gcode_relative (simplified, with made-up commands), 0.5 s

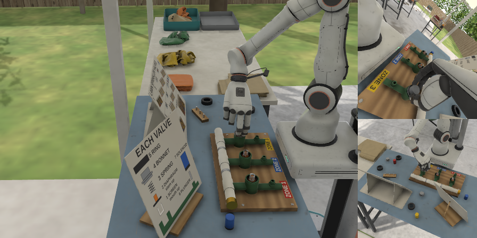R 346 -44 945, 4 -4 -100, 4 100 -4, 25, tips 22 41 176, 33 88 178, 9 86 177, -14 61 79, -31 60 72. Base. Camera 561 1189 1723, 2 -86 -51, -100 -2 -1

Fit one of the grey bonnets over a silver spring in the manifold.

G91 G1 X0.0 Y-1.3 Z-0.5 A2.0 B-0.4 C-0.4 S9.6
M100 (thumb) 0.3 -3.5 1.0
M100 (index) -0.3 1.5 0.7
M100 (middle) 0.1 1.4 0.6
